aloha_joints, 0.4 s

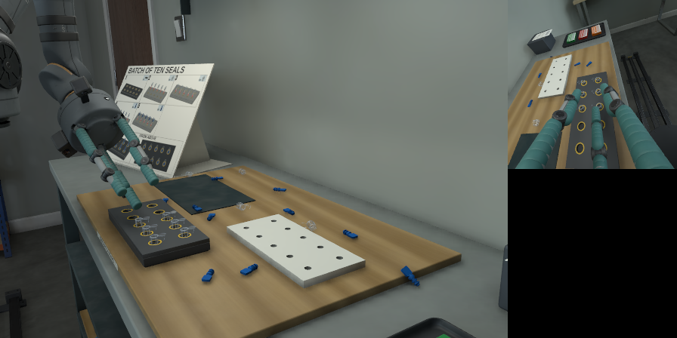R joints 37 -92 39 140 -64 68 -42, 374 -136 89, 16 -82 -54, -87 -38 32, 44. Torso joints 763. Base. Camera 223 -794 278, 47 85 -25, 87 -49 -4
[0.640, -1.599, 0.675, 2.448, -1.117, 1.182, -0.738, 0.34, 0.763, 0.000, 0.000, 0.000]

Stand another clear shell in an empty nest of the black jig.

[1.054, -1.769, 0.437, 2.342, -1.031, 1.040, -0.260, 0.34, 0.764, 0.000, 0.000, 0.000]
